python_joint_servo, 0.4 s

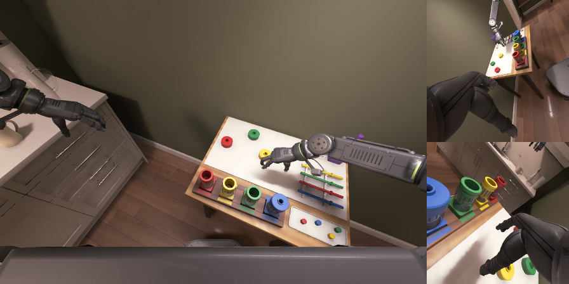R joints 61 67 -95 102 108 -37 -63, 418 -244 960, 0 -1 -100, 22 98 -1, 77, tips 12 -6 104, 20 81 107, 5 85 105, -8 34 56, -18 33 50. L joints -48 98 40 95 130 -68 -74, 437 391 1168, 0 1 -100, -26 96 1, 81, tips 13 10 103, 18 -89 104, 3 -90 105, -11 -90 102, -24 -88 86. Torso joints 899. Base. Head 0 55. Camera 126 0 1558, 57 0 -82, 0 -100 0
right.servo_j([1.059, 1.170, -1.656, 1.773, 1.879, -0.647, -1.093])
right.gripper.move(0.077)
right.move_thumb(0.012, -0.006, 0.104)
right.move_index(0.020, 0.081, 0.107)
right.move_middle(0.005, 0.085, 0.105)
right.move_ring(-0.008, 0.034, 0.056)
right.move_little(-0.018, 0.033, 0.050)
left.servo_j([-0.833, 1.716, 0.705, 1.664, 2.269, -1.185, -1.285])
left.gripper.move(0.081)
left.move_thumb(0.013, 0.010, 0.103)
left.move_index(0.018, -0.089, 0.104)
left.move_middle(0.003, -0.090, 0.105)
left.move_ring(-0.011, -0.090, 0.102)
left.move_little(-0.024, -0.088, 0.086)
torso.move(0.899)
base.move(0.000, 0.000, 0.000)
head.move(0.000, 0.960)

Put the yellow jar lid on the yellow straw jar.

right.servo_j([1.004, 0.793, -1.503, 1.092, 2.107, -0.931, -1.553])
right.move_index(0.020, 0.085, 0.105)
right.move_ring(-0.008, 0.034, 0.055)
right.move_little(-0.017, 0.032, 0.050)
left.servo_j([-0.832, 1.716, 0.705, 1.664, 2.269, -1.186, -1.285])
